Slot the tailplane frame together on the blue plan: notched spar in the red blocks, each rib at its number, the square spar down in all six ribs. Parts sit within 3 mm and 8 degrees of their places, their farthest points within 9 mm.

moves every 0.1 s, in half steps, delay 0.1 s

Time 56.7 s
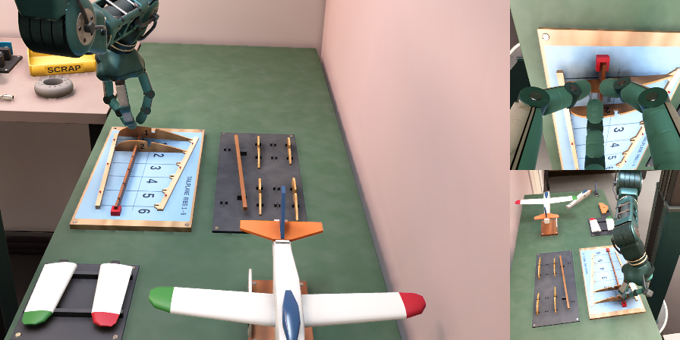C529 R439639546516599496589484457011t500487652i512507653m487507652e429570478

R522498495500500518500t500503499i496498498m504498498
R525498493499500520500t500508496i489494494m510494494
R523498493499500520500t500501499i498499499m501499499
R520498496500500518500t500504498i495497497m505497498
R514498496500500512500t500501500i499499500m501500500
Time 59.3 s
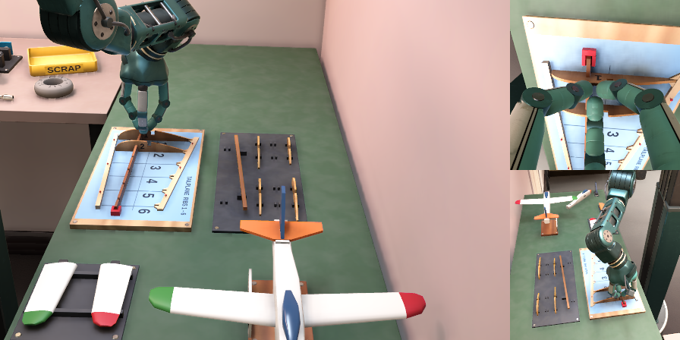C529 R445640544495600495590502457011t500485653i511507653m488507652e436568481

R514486498500512500500t500501499i501501499
R526492499498520500500i498499499
R536498499498528500500
R544500500500534498500t500502500i498499500
R548500498500538498500
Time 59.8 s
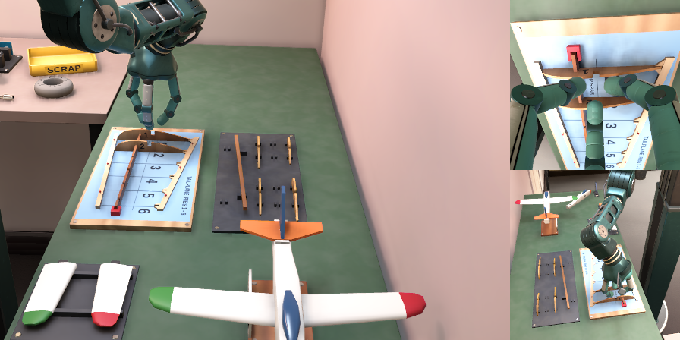C529 R450637544494600495583502445022t500481652i517510652m484509653e437568480

R548500498498538498500
R550500498498538500500
R550500500500538498500
R550500498500540498500
R548500498498540498500
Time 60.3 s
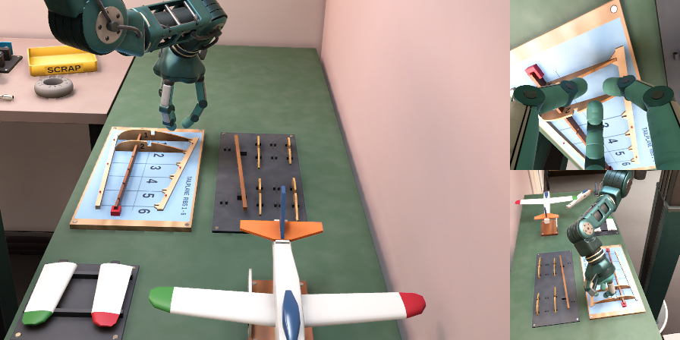C529 R463637543493600496559501420020t500482653i516509652m484509653e440568479

R548500498498538498500
R548500500500538498500
R550500500500538498500
R550500500500538498500
R550500498500538498500
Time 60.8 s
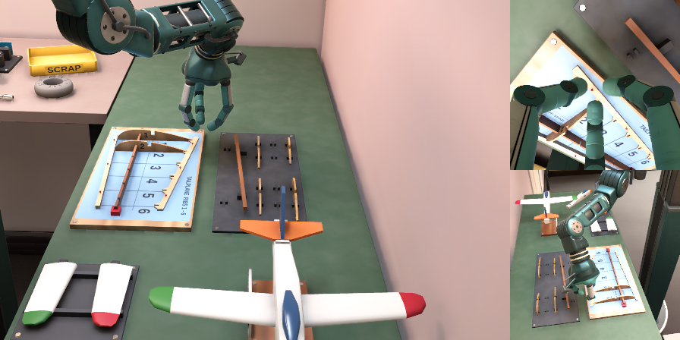C529 R476637543493600497527499404020t500482653i516509652m484509653e443568478

R548500498498540498500
R550500498498540498500
R548500500500538498500
R550500500500538498500
R548500498498538498500
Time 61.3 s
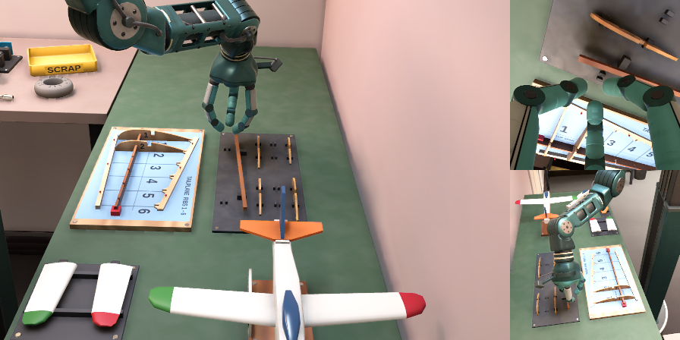C529 R490638543493600499491498400020t500482653i516509652m484509653e447566480

R548498498498538498500
R544500498500536498500
R540500501500532498500
R530502500500524498500
R520504499500516500500
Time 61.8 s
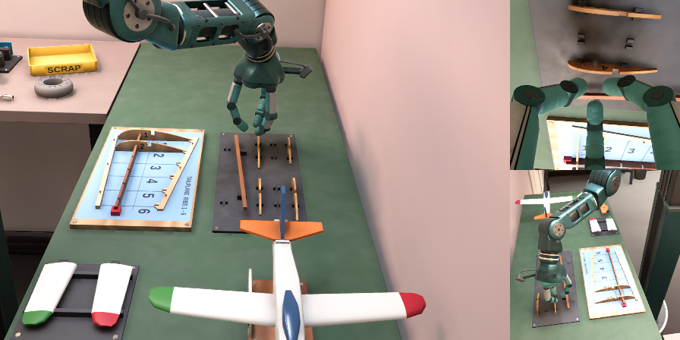C529 R502638543493600500459497409020t500482653i516509652m484509653e452564482

R510506499500508500500
R504508500
R500508498
R500504500
hold
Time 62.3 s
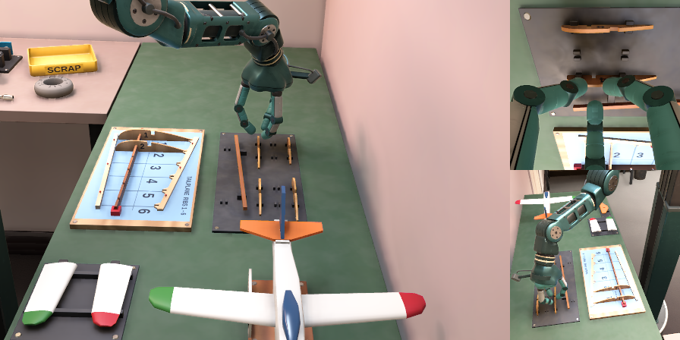C529 R505639542494600500452497412020t500482653i516509652m484509653e454562484

R500502500
hold
R500500500
R500500500
R500506500
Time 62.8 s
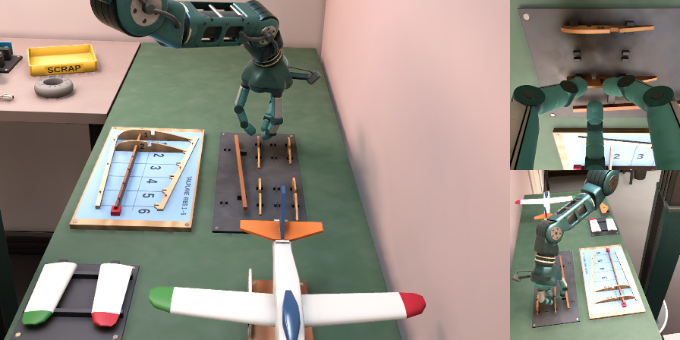C529 R505640542494600500452497412020t500482653i516509652m484509653e454562484

R498512502
R498516502
R500518502
R500518502
R500516500
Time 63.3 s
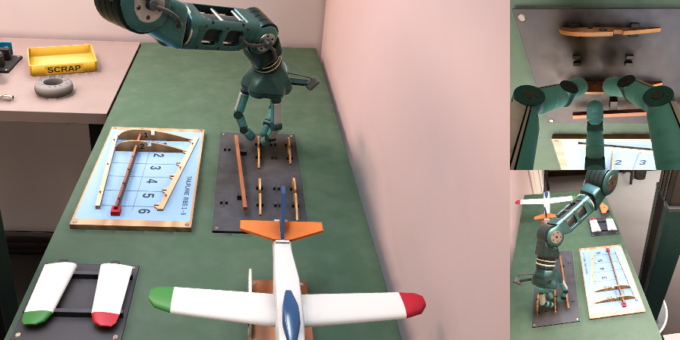C529 R504643543494600500452497412020t500482653i516509652m484509653e455561485

R500512500
R500508500
hold
hold
Rt500503500i498499500m503499500
Rt500505500i496497500m504497500
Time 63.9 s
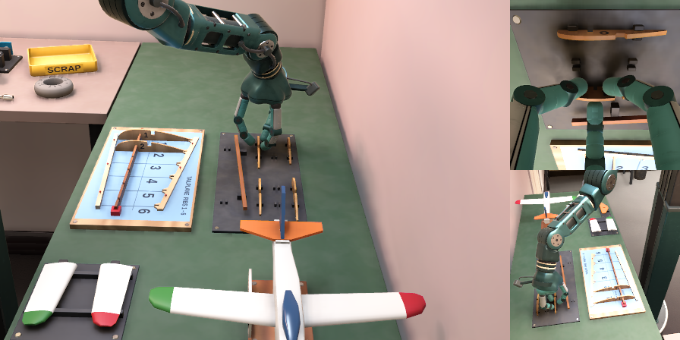C529 R504646543494600500452497412020t500482653i516509652m484509653e456560486

Rt500505500
Rt500505500i495497500m505497500
Rt500505500i495497500m505497500
Rt500505500i495497500m505497500
Rt500500499i495497500m501500500
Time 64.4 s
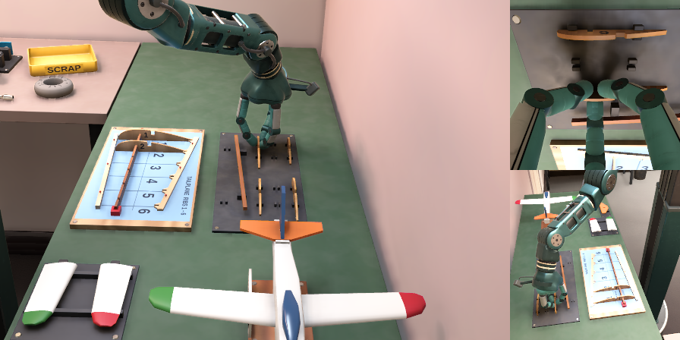C529 R504646543494600500452497412007t500489653i510506653m490506653e456560486

Rt500499499i494497499m500500499
Rt500507497i493496496m509495495
Rt500516493i482490487m521488487
Rt500519490i479488483m525485483
hold
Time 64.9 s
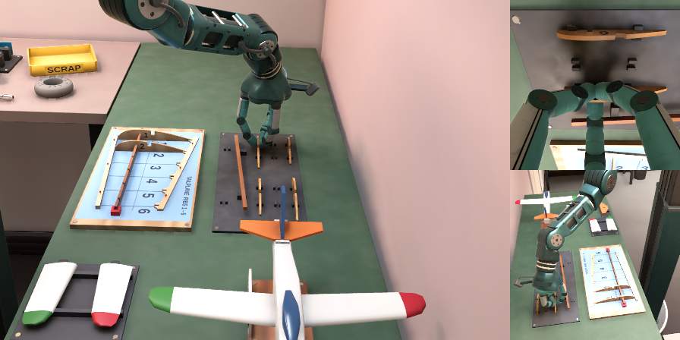C529 R505646543494600500452497412000t500494651i506503652m490506653e456560486

Ri480488484m525485482
Rt500516491
Rt500516490i479488483m526485481
Rt500517490i478487483
Rt500517489i478487482m527484480
Ri477487481m528484479
R500494500t500518489i476486481
R500486500t500519488i476486480m529483478
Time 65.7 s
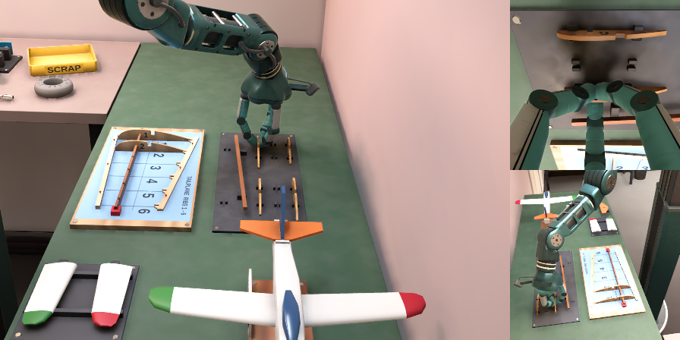C529 R505646543494600500452497412000t500494651i506503652m490506653e456560486

R500476500
R500470498t500519487i475486479m530483477
R498466496t500520487i474485478m530483476
R493466495500496500500
R485472492500488500500t500520486i474485477m531482475
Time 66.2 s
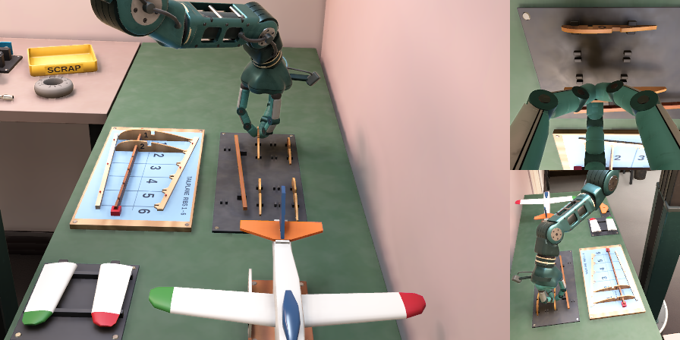C529 R504639543494600500452497412000t500494651i506503652m491505653e453563483

R476480487500482502500t500521486i473484477
R465488480500474502500
R459494475500468502500
R452498472500464502500
R450498472502462502500
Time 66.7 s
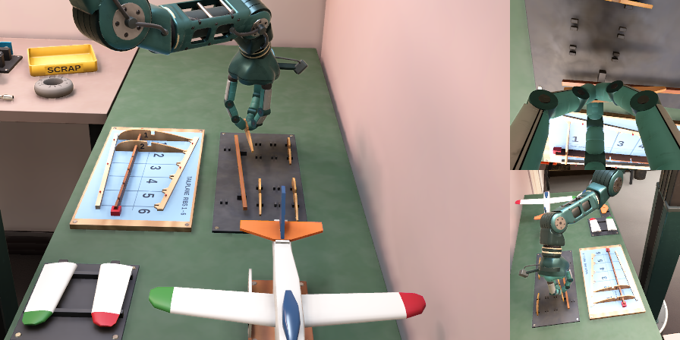C529 R497635539493600500470497405000t500494651i506503652m491505653e448567478

R450500472502462502500
R450500472500462502500
R450500472500462504500
R448500472500462504500
R450500470500464502500
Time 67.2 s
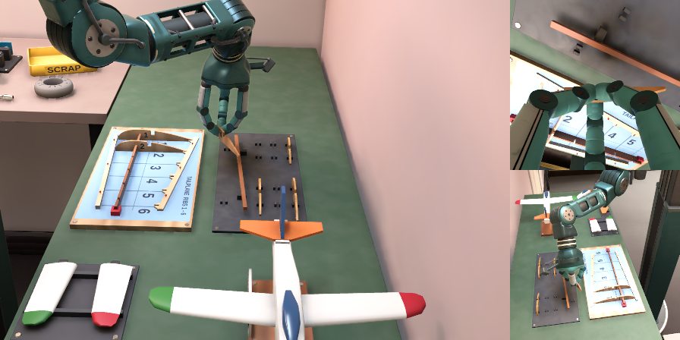C529 R484634531492600498505499400000t500494651i506503652m491505653e440570470

R450498470500462502500
R450498472500462504500
R450498472500462504500
R450500472502462502500
R450500472502462502500
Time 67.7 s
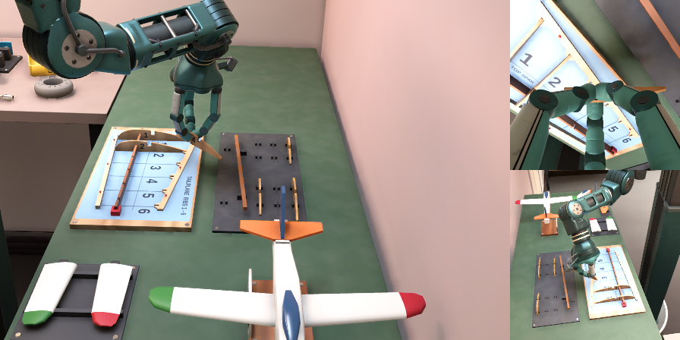C529 R470634523491600496538500408000t500494651i506503652m491505653e433572465

R450498472500464502500
R450498470500464502500
R450498470500462504500
R448500472500462504500
R450500474500464502500
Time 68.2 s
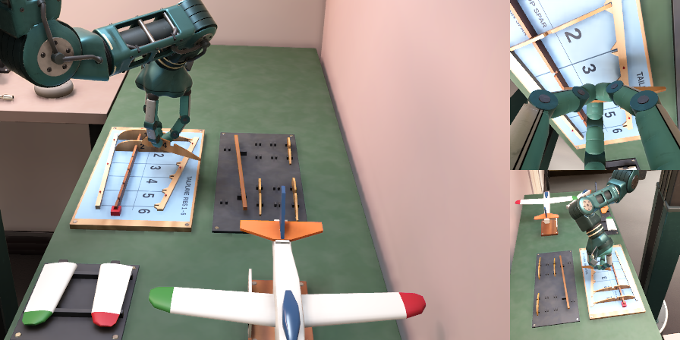C529 R457633515492600495568502426000t500494651i506503652m491505653e427573459

R454500473500466502500
R461502477500470502500
R470508484500478502500
R480514488500486502500
R489518493500492502500
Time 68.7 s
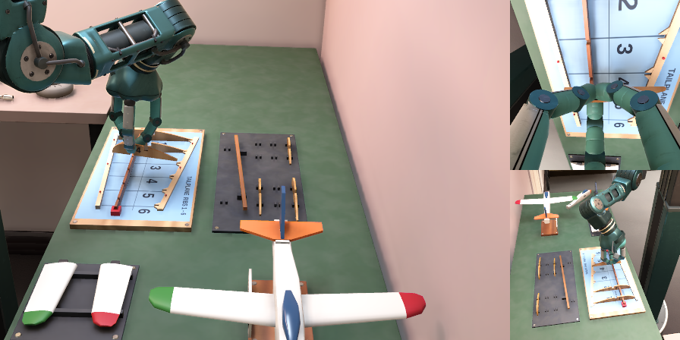C529 R445634509492599493586503449000t500494651i506503652m491505653e422574454

R496520499
R500518500
R502514500
R502510500
R500506500
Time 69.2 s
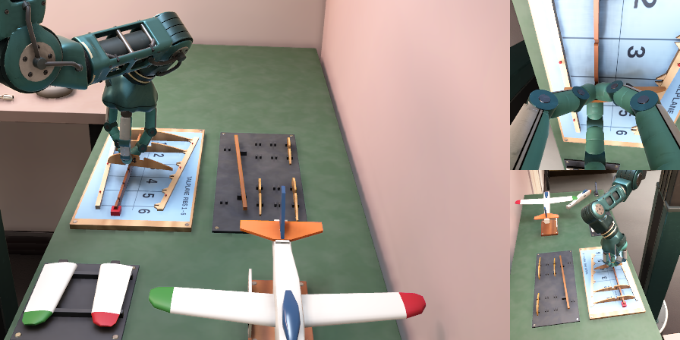C529 R444639508492599493588504452000t500494651i506503652m491505653e422574454

hold
hold
R500500502500500498500
R498502502498498498500
R498504500498498498500
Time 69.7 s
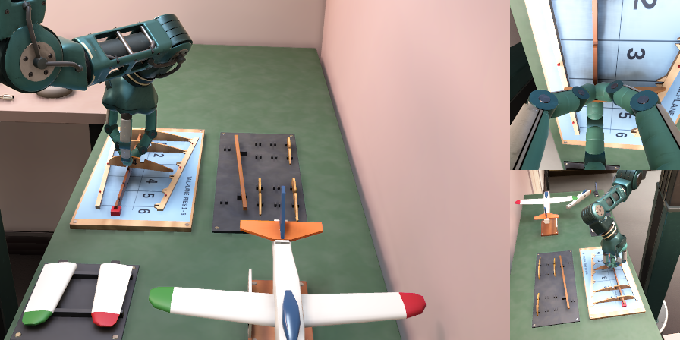C529 R444640509492599493588503452000t500494651i506503652m491505653e422574454

R500504500498498498500
R500504500
R500504502500500498500
R500506500
R500508500
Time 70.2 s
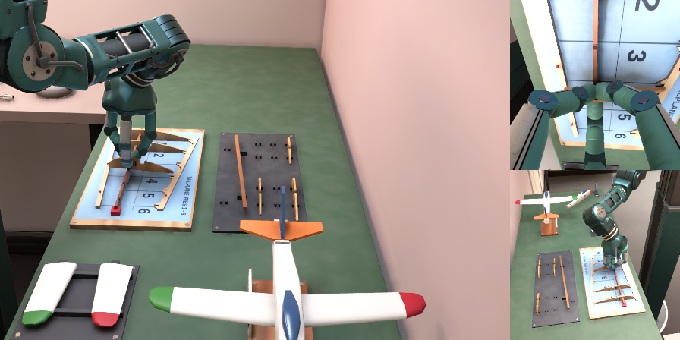C529 R444641509494599491588501453000t500494651i506503652m491505653e422574454

R500508500
R500506500
R500506500
R500508498
hold
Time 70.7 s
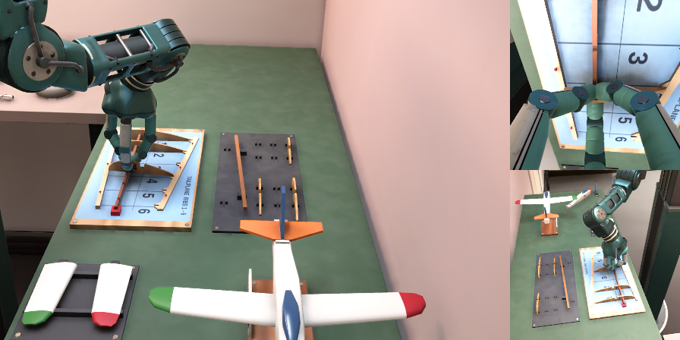C529 R444642509494599492588501453000t500494651i506503652m491505653e423574455

R500506498
R500506498
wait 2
R500504500
R502500500t500520486i474485477
Rt500514491i481489485m524486483
Rt500500498i496498495m508495494
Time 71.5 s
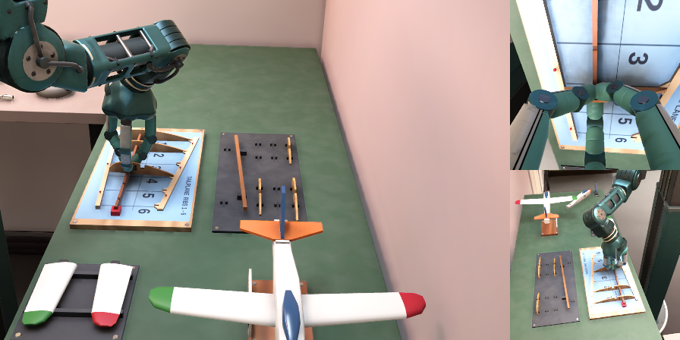C529 R444643509494599491588501453000t500494651i506503652m491505653e423574455

Rt500490501i507504500m497502499
Rt500489501i508505501m495503499
Rt500489503i509505503m495503500
Rt500495501
Rt500500501i502501501m499501501
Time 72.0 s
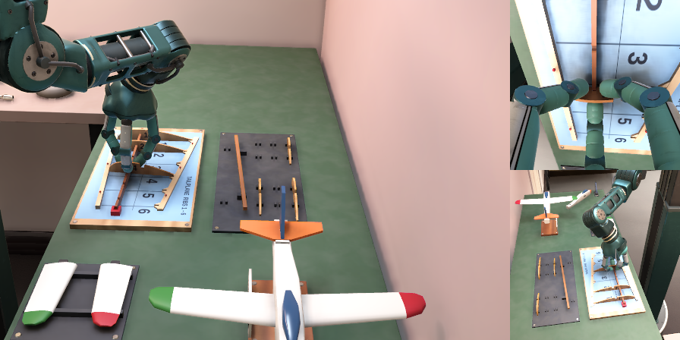C529 R444643509494599491588501453017t500482652i514508652m486508652e423574455

hold
R500500500
hold
hold
R502500500
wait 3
R500494502
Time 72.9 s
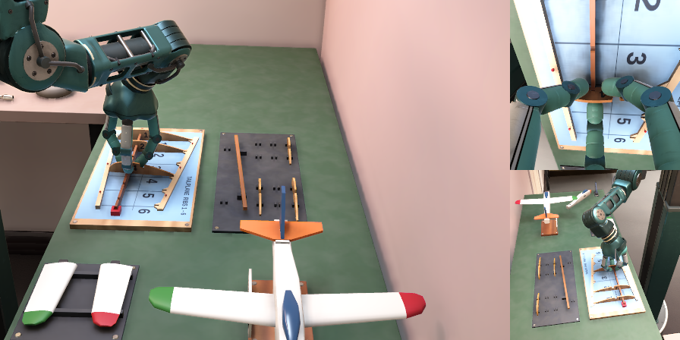C529 R445643509494599491588501453018t500483653i515509653m485509653e423574455

R500488502
R500482500
R500480498t500504500i497498500m503498500
R503486496t500506500i495497500m505497500
R507492491t500502499i498499499m502499499
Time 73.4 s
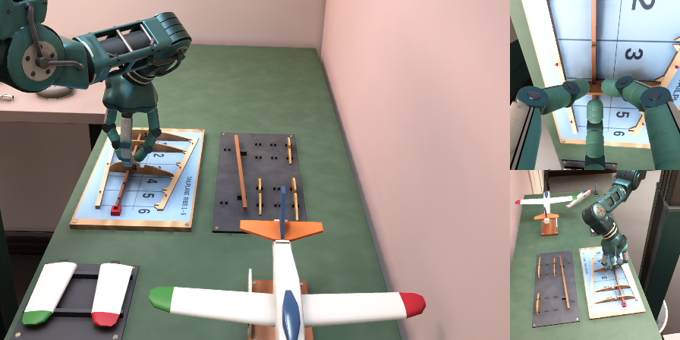C529 R445639509494599492588501453015t500485653i514508653m486508653e422574454

R509496489500500498500t500508496i490494495m510494495
R509498491t500501500i498499500m502499500
R505500493
R502500498i502501502
hold
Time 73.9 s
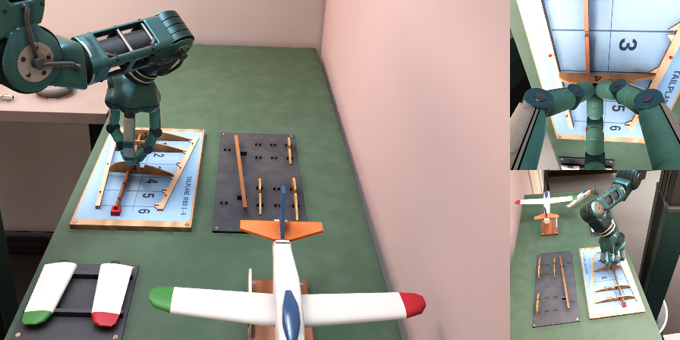C529 R446638506495600492588501453005t500489652i509505653m491505653e422574454

hold
R500504500
R500506500
R500508500
R500510500
R500512500
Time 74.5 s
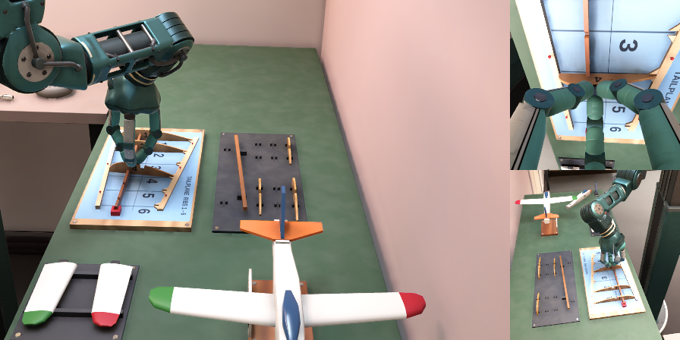C529 R446639507495600492588501453005t500489652i509505653m490506653e422574454

R498514498
R498512498
R500512498
R500514496
R500514496
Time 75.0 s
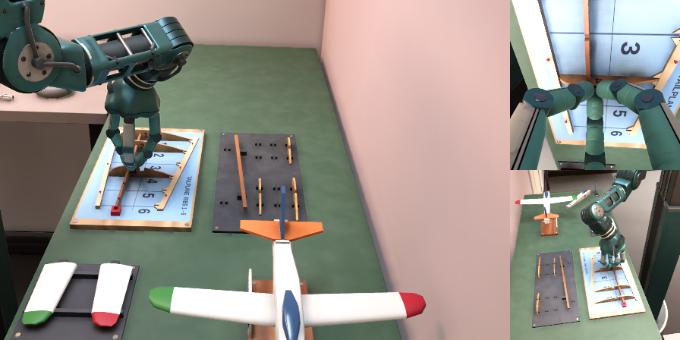C529 R446641507495600492588501453005t500490652i509505652m490506653e422574454

hold
hold
R500510496
R500504496t500496501i503502501m498501500
R500494498t500490501i508505501m494504500
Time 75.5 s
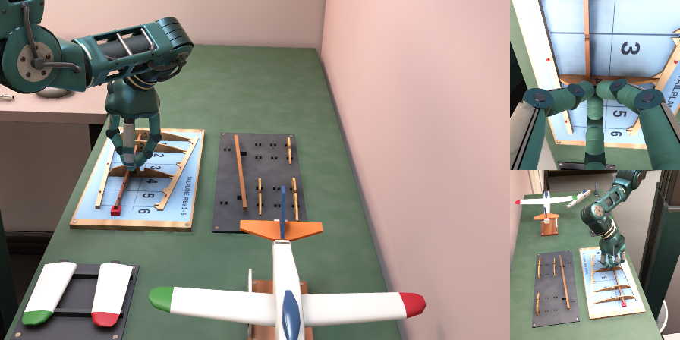C529 R446641507495600492588501453005t500490652i509505652m490506653e422574454

R502484500t500488501i509505501
R511478505501496496500t500493500i506503500
R523478509505492493500t500499500i502501500
R540480517507486491500t500502500i499500500
R558482525510482487500t500502500
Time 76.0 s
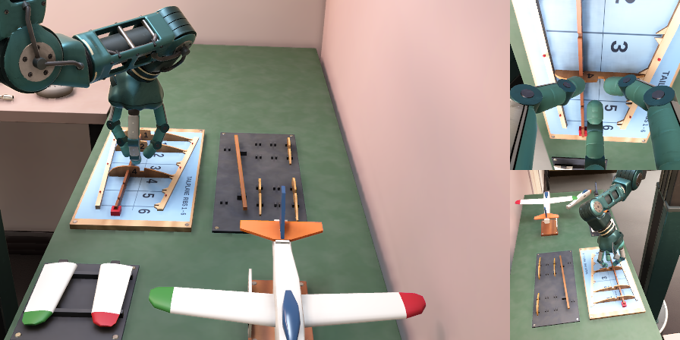C529 R450637508498600494590499457022t500480653i517510653m484509653e422574454

R572484529512476482500
R582484530512472480500
R584486528512472480500
R582490524511470478500
R579496516507470479500
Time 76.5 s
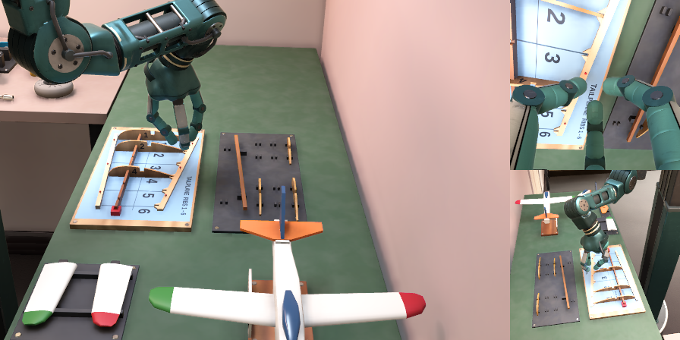C529 R470633516514599506597487478021t500481653i516509653m484509653e430573462

R578500512505468479500
R576504509504468481500
R571508505502466482500
R569508503500466484500
R566506500500464486500
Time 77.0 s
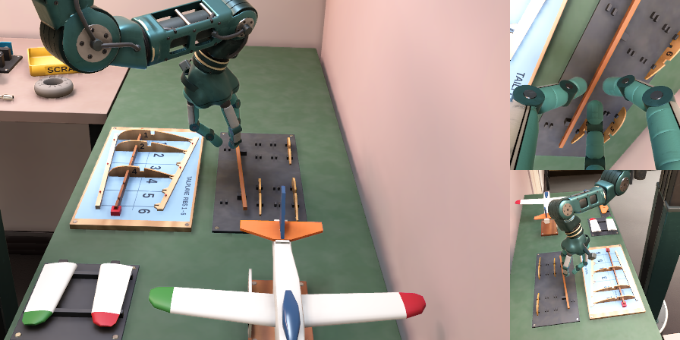C529 R491633518528595517596471506021t500481653i516509653m484509653e439571468

R564502494499464488500
R561500490497464492500
R557496489495464495500
R557492485494462497500
R554492479494462499500
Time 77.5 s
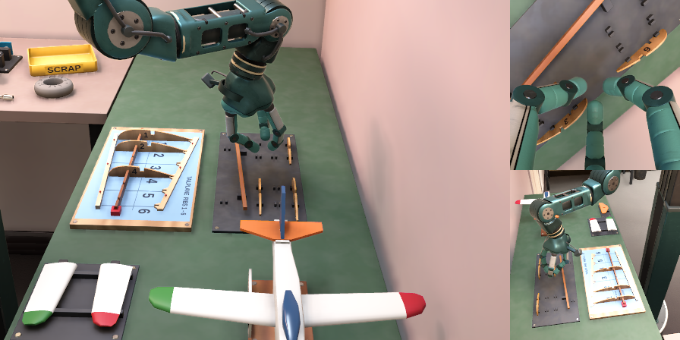C529 R507633517528593524586465538021t500481653i516509653m484509653e450567473

R547492474494462501500
R540494467494462503500
R533500462494464503500
R525508459494464503500
R517512458494464503500
